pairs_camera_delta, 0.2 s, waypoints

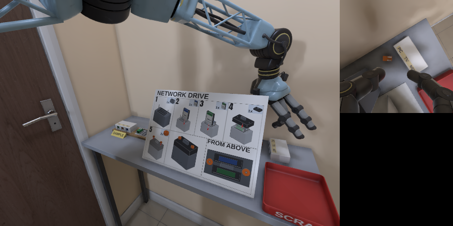R 374 25 594, 27 84 47, 42 33 -84, 42, tips 0 -34 175, 30 124 157, 0 31 178, -30 125 157. Camera 412, -8 -93 -37

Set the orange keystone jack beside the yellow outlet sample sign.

position x=+8 y=+43 z=+23 rotation rx=+1.2 ry=+8.1 rz=-0.2 thumb thumb_x=+0 thumb_y=+0 thumb_z=+0 index index_x=+0 index_y=+0 index_z=+0 middle middle_x=+0 middle_y=+0 middle_z=+0 ring ring_x=+0 ring_y=+1 ring_z=+0
